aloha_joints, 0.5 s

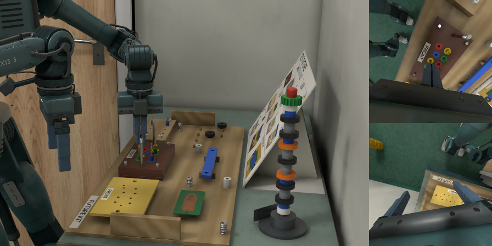R joints 33 71 -41 136 74 -97 27, 301 -278 177, -1 0 -100, -49 87 1, 110. L joints 51 27 -73 106 56 -97 -3, 383 71 86, 0 0 -100, 97 25 0, 2. Torso joints 450. Base. Camera 669 -1205 557, -13 94 -31, 99 14 1
[0.891, 0.467, -1.274, 1.858, 0.980, -1.686, -0.052, 0.02, 0.569, 1.239, -0.723, 2.378, 1.295, -1.686, 0.475, 1.00, 0.450, 0.000, 0.000, 0.000]

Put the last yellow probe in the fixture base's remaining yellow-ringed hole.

[0.876, 0.464, -1.285, 1.836, 0.961, -1.662, -0.063, 0.00, 0.569, 1.238, -0.723, 2.377, 1.295, -1.687, 0.475, 1.00, 0.449, 0.000, 0.000, 0.000]
